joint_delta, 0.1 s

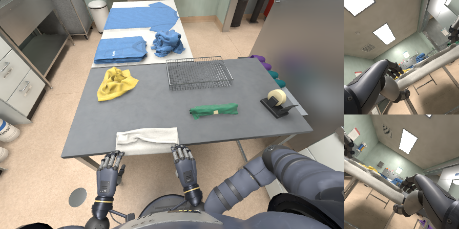R joints 36 27 -123 109 -71 -104 114, 339 -41 844, 82 19 -54, 54 5 84, 50, tips 15 15 125, 21 79 125, 4 79 126, -13 80 122, -27 81 110. L joints -9 54 -70 114 -98 -70 126, 336 178 844, 82 -17 -54, -54 5 -84, 50, tips 15 -15 124, 21 -79 125, 4 -79 125, -13 -80 121, -28 -82 110. Torso joints 739. Base. Head -6 54. Camera 123 -7 1441, 58 -6 -81, -10 -99 0

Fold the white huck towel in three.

R486505524481491524508501t500500500i500500500m500500500r500500500l500500500 L509492502479495503516501t500500500i500500500m500500500r500500500l500500500 B500500500 E499500
